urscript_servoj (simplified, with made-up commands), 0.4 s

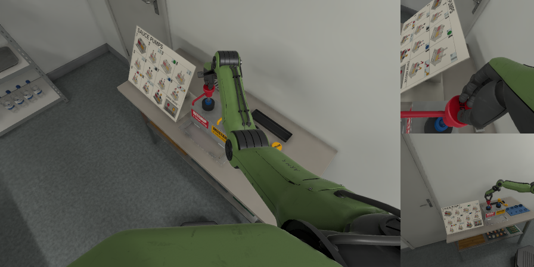R joints 42 -7 59 -64 -7, 697 -66 283, 0 2 -100, 98 19 1, 11, tips 15 34 125, 23 60 126, 7 60 125, -10 41 66. Torso joints 920. Base. Camera 113 -3 879, 50 -2 -86, -4 -100 0
servoj([0.7270, -0.1290, 1.0293, -1.1163, -0.1282])
rq_move(225)
set_thumb([0.015, 0.034, 0.125])
set_index([0.023, 0.060, 0.126])
set_middle([0.007, 0.060, 0.125])
set_ring([-0.010, 0.041, 0.066])
set_torso([0.920])
set_base([0.000, 0.000, 0.0000])

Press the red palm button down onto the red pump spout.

servoj([0.7264, -0.1316, 1.0806, -1.1705, -0.1286])
rq_move(223)
set_thumb([0.015, 0.033, 0.124])
set_index([0.024, 0.060, 0.126])
set_middle([0.006, 0.060, 0.125])
